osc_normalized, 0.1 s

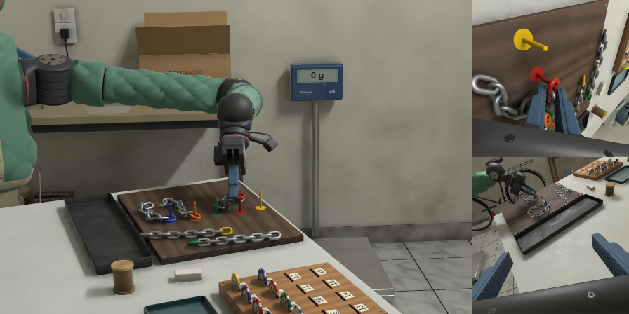R 687 -110 186, 46 80 -39, 85 -53 -7, 110. L 908 422 39, 58 -33 -75, 65 -37 66, 13. Camera 2372 -289 617, -86 42 -29, 45 89 -2

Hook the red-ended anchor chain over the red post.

[0.000, -0.001, 0.000, 0.000, 0.000, 0.000, -1.00, 0.004, -0.001, 0.013, -0.005, -0.006, -0.003, 1.00]
